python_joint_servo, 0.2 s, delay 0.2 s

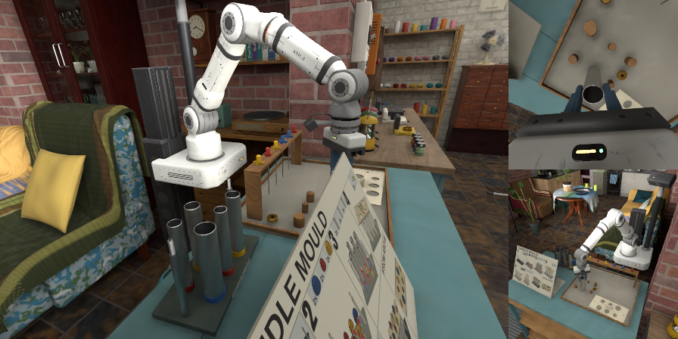R joints 21 36 85 0 58 120, 625 -214 136, 0 0 -100, -63 78 0, 37. Torso joints 502. Base. Camera 667 -841 416, -38 84 -39, 92 40 -5
arm.servo_j([0.364, 0.637, 1.484, 0.006, 1.019, 2.096])
arm.gripper.move(0.037)
torso.move(0.502)
base.move(0.000, 0.000, 0.000)

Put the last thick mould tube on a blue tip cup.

arm.servo_j([0.373, 0.570, 1.429, 0.006, 1.141, 2.088])
arm.gripper.move(0.000)
